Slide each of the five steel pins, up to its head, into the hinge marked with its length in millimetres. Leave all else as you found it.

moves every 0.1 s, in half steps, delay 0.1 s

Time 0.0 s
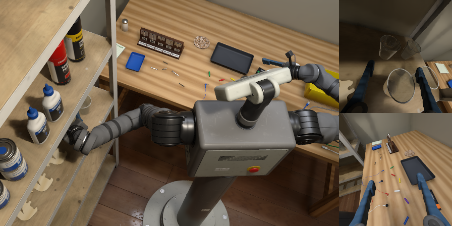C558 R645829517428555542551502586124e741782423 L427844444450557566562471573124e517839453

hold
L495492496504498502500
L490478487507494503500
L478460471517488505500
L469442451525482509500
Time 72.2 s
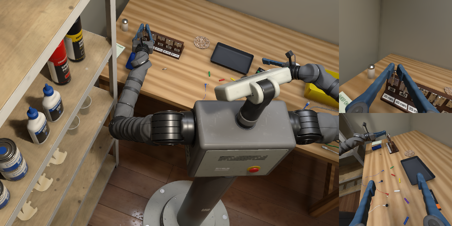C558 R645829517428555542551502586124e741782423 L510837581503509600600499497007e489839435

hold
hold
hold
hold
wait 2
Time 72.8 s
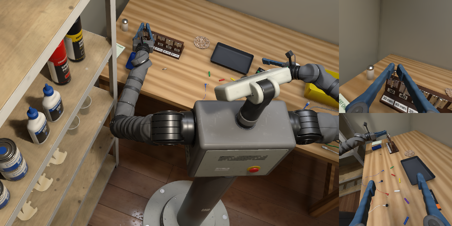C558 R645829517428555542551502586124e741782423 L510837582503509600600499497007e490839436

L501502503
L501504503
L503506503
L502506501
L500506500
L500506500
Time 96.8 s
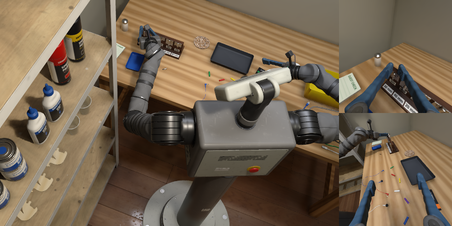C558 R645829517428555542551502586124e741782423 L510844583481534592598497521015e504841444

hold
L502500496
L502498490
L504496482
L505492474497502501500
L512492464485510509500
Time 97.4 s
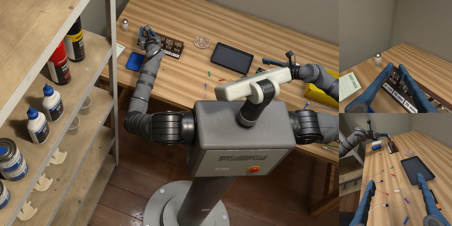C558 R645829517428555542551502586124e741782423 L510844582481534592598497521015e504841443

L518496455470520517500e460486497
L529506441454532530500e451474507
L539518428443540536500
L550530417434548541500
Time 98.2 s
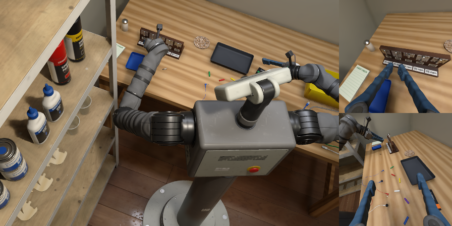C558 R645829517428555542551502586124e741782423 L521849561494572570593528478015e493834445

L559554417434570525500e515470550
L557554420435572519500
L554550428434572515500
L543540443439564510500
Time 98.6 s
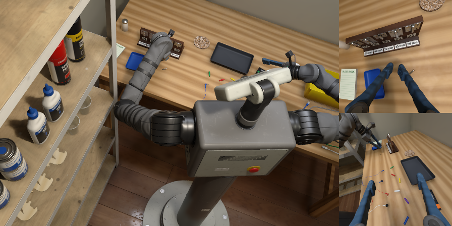C558 R645829517428555542551502586124e741782423 L530859547502592540572526436015e494830452

L534532458448552508500
L524522476461538504500
L515514487472524503500
hold
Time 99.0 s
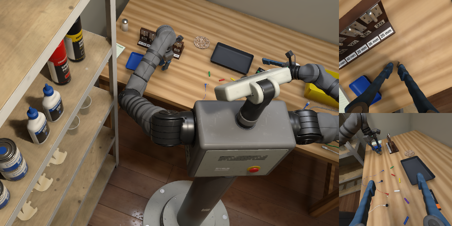C558 R645829517428555542551502586124e741782423 L537865539505599509547506412015e498824462

hold
L501502498498502499500
L500500500
hold
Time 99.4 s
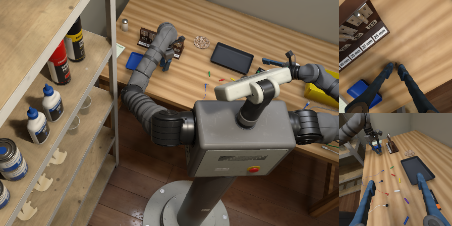C558 R645829517428555542551502586124e741782423 L537866539505600502542500409015e500822464

hold
hold
L507506503
L515510507
L523514508
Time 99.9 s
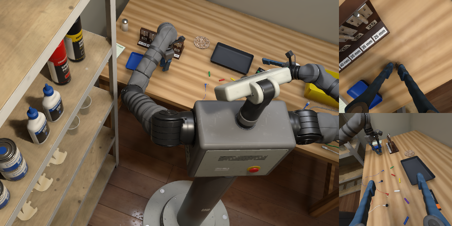C558 R645829517428555542551502586124e741782423 L538866539505600502541500409015e500822464

L525514509
L518514508
L515514507
L507514503
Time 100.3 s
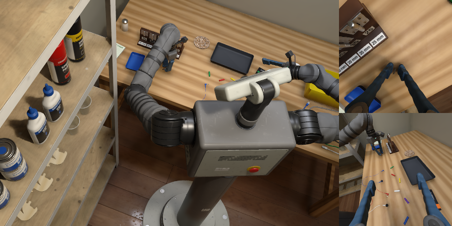C558 R645829517428555542551502586124e741782423 L541868540505600502541500409015e503822465

L504514502
L500514500
L500516500
L500516500500500500493
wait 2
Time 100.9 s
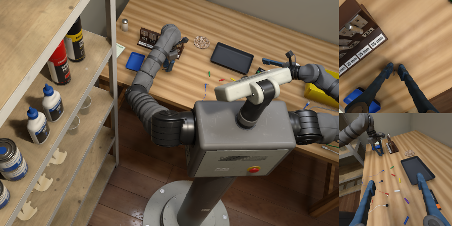C558 R645829517428555542551502586124e741782423 L542869541505600502541500409015e504823466

hold
hold
L501516498
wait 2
L501508498e506508496
L501500498
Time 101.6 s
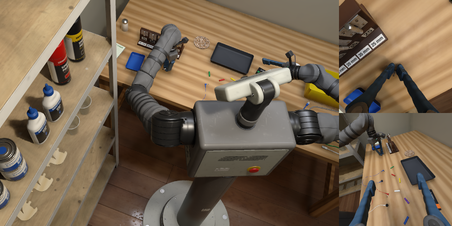C558 R645829517428555542551502586124e741782423 L542869541504600502541500409007e505823466

L501494498
L501488498
L500480500
L499478502
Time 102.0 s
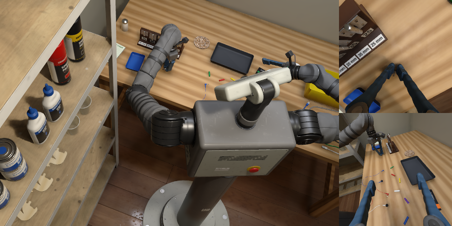C558 R645829517428555542551502586124e741782423 L542869540505600502541500409007e505823465

L500484500
hold
L500496500
hold
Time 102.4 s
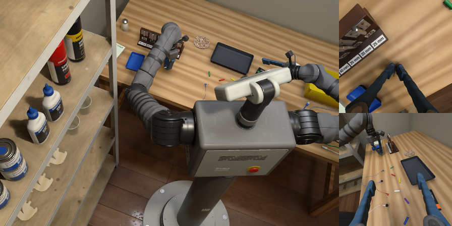C558 R645829517428555542551502586124e741782423 L542866541505600502541500409007e504822466

hold
hold
L499496502507492503500
L498490504517482505500
L499482508535468509500
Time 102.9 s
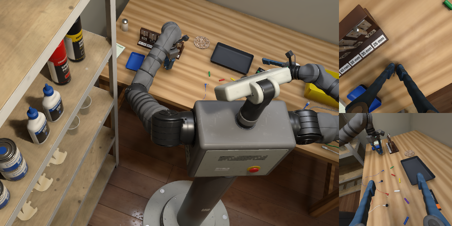C558 R645829517428555542551502586124e741782423 L542866541505600503542501409007e504822466

L495472515550458511500
L494466519561452512500e483544449
L491460525567450508500e487544446
L490458528569450502500
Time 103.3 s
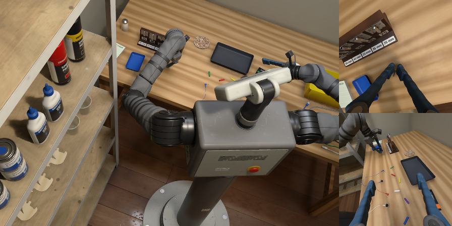C558 R645829517428555542551502586124e741782423 L541862543495596527559524423007e501827460

L486456531571454497500
L482456531573458493500
L481458533575462489500
L480460535575468483500
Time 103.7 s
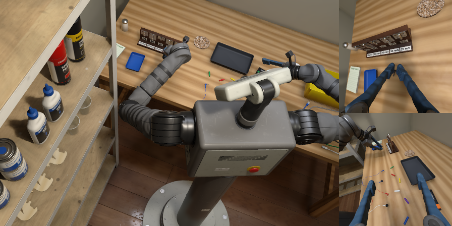C558 R645829517428555542551502586124e741782423 L539855548483579559577548457007e498833451

L478464539576476477500
L478472540576482472500
L477478542574490467500
L478486545570498461500
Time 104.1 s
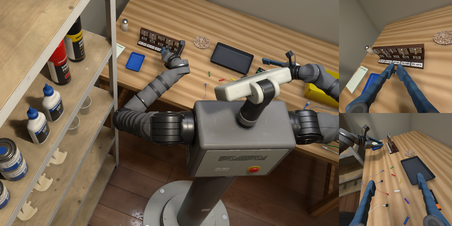C558 R645829517428555542551502586124e741782423 L536849554479550584587549493007e492836442

L480494546565506457500
L484502545557514451500
L489508543549520449500
L494510537538524454500
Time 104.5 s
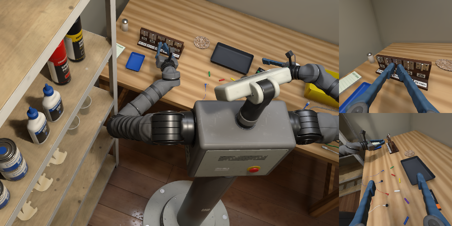C558 R645829517428555542551502586124e741782423 L532847561487520597596526508007e487837435

L497510531526522461500
L499508528514516473500
L498504530
L499502528
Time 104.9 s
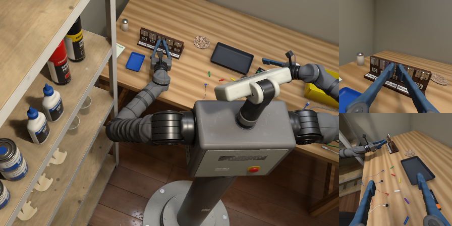C558 R645829517428555542551502586124e741782423 L532848567501504600600502499007e486838432

L499500526
L502500521
L500500515
L499500513
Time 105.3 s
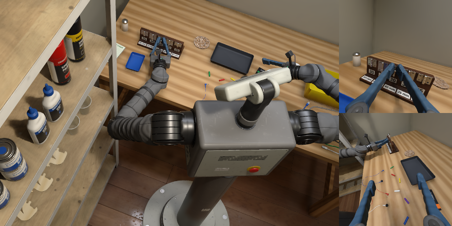C558 R645829517428555542551502586124e741782423 L532848571503503600600500497007e488838434

L500500511
L500500509
hold
L499500508
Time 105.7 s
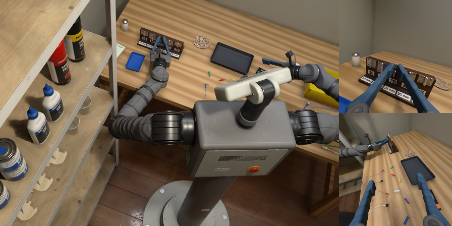C558 R645829517428555542551502586124e741782423 L532848573503503600600500497007e489838436

hold
hold
hold
hold
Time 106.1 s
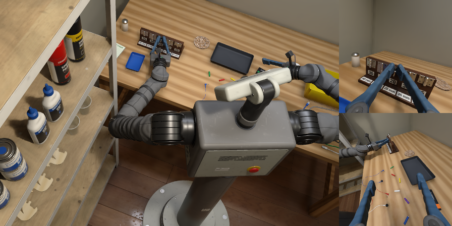C558 R645829517428555542551502586124e741782423 L532848573503503600600500497007e489838436

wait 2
L499500497
L500498491
L498492486
L495484482
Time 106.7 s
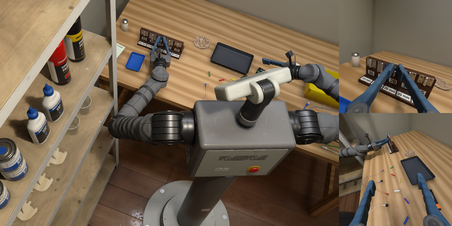C558 R645829517428555542551502586124e741782423 L532848572503503600600500497007e489838435

L493468490501500498500
L495454498502500496500
L500454511501500494500
L504462521501500494500
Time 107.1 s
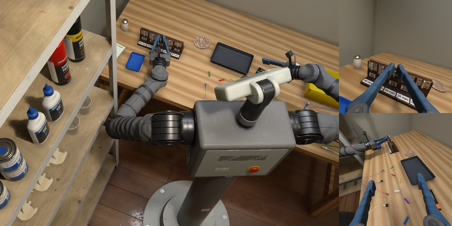C558 R645829517428555542551502586124e741782423 L531843571503503600600498497007e486837434

L505480524
L506496520502500496500
L504502511501500498500
hold
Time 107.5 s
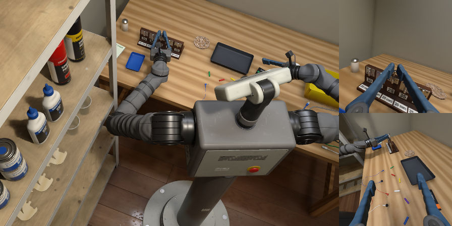C558 R645829517428555542551502586124e741782423 L532840574503502600600496497007e486835438

hold
L500500500
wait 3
L499502502
L499504502
L499506502
L499506502
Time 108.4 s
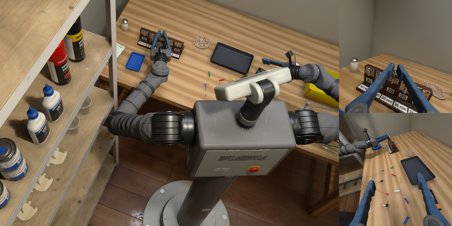C558 R645829517428555542551502586124e741782423 L532840575503502600600496497007e487836438

L500506500
L500506500
L500508500
L500508500
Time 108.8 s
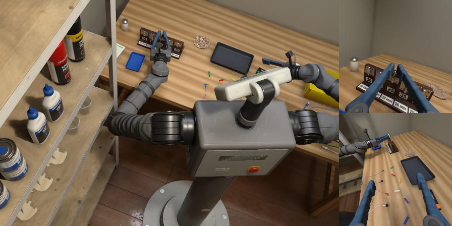C558 R645829517428555542551502586124e741782423 L532841575503502600600496497007e488836438

L500508500
L500508500
hold
hold
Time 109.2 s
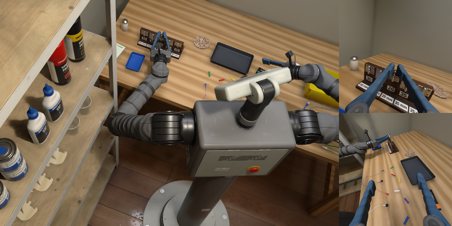C558 R645829517428555542551502586124e741782423 L532842575503502600600495497007e488837438

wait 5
L500502500
L500502500500500500508
L500504500
hold
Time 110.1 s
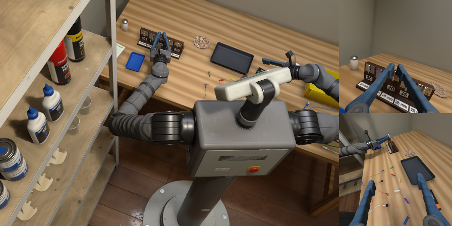C558 R645829517428555542551502586124e741782423 L532843575503502600600496497007e488837437

hold
hold
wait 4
L500500496
L500498491
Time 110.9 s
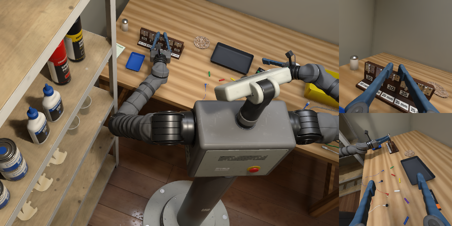C558 R645829517428555542551502586124e741782423 L532843575503502600600496497015e489837437

L497496481
L497492472500500500540
L497486462493500501540
L500480452486500502540
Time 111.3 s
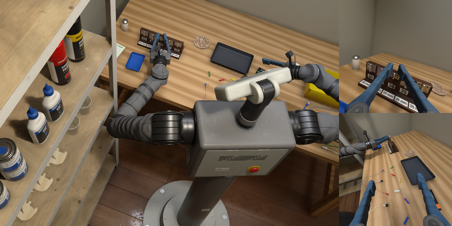C558 R645829517428555542551502586124e741782423 L531843572503502600600495497015e487837436

L498470445477500503540
L498464440468500503540
L498458440463502503532
L500454441459502504500
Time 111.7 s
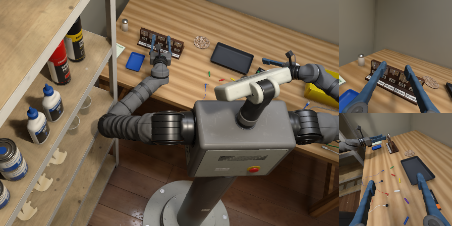C558 R645829517428555542551502586124e741782423 L531837563502515599600496498055e478832433

L501452444456502505500
L502452446456502506500
L501458452458502505500
L502466461463502503500
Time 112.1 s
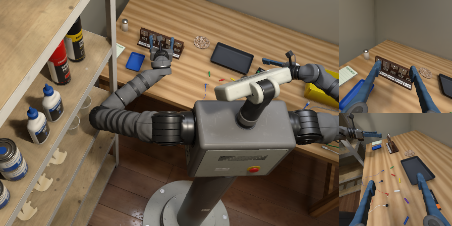C558 R645829517428555542551502586124e741782423 L531829554502538593600498498086e470822436

L501478474472502503500
L500486485479502502500
hold
L501496498493500501500
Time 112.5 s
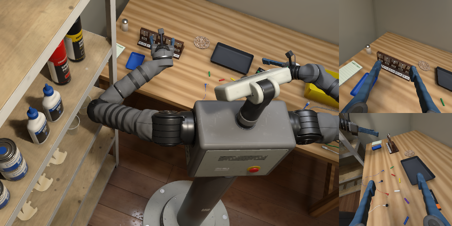C558 R645829517428555542551502586124e741782423 L531826549503551586600500497086e468816441

hold
hold
hold
hold
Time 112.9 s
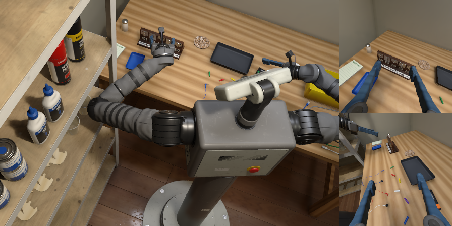C558 R645829517428555542551502586124e741782423 L531826549503553585600500497086e468816443

hold
hold
hold
hold
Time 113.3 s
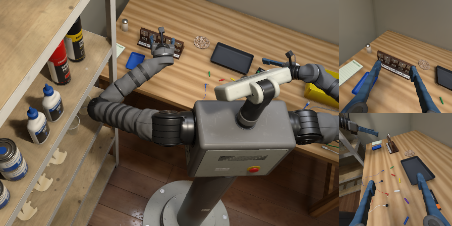C558 R645829517428555542551502586124e741782423 L531826549503553585600500497086e468816443

hold
hold
